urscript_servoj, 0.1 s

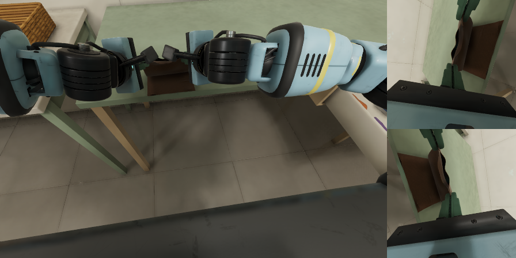R joints 119 32 -88 113 28 -66 -6, 628 -44 903, 83 29 -48, 50 0 86, 2. L joints 144 33 -117 116 29 -53 16, 624 73 901, 82 -29 -49, -52 -1 -86, 2. Torso joints 293. Base. Head -8 58. Camera 216 -10 1179, 52 -7 -85, -14 -99 0
servoj([2.0686, 0.5620, -1.5320, 1.9787, 0.4833, -1.1508, -0.1043]) # right
rq_move(250) # right
servoj([2.5046, 0.5699, -2.0434, 2.0254, 0.5145, -0.9213, 0.2834]) # left
rq_move(250) # left
set_torso([0.293])
set_base([0.000, 0.000, 0.0000])
set_head([-0.1404, 1.0138])

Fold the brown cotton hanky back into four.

servoj([2.1150, 0.5434, -1.5083, 1.9021, 0.6263, -1.1279, -0.1748]) # right
rq_move(255) # right
servoj([2.5590, 0.5506, -2.0489, 1.9485, 0.6820, -0.8418, 0.1944]) # left
rq_move(251) # left
set_head([-0.1386, 1.0124])
